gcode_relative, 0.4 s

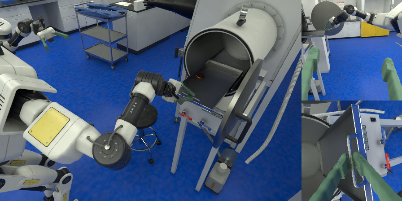R 644 -684 1205, 77 -36 -52, -56 0 -83, 7. L 447 131 1309, -10 -99 -7, -97 11 -20, 124. Camera -61 -966 1788, 61 46 -65, 62 -78 3

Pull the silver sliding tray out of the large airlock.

T1 G91 G1 X-21.6 Y-0.5 Z0.0 A0.0 B0.0 C0.0 S0.1
T2 G91 G1 X0.0 Y-0.1 Z0.0
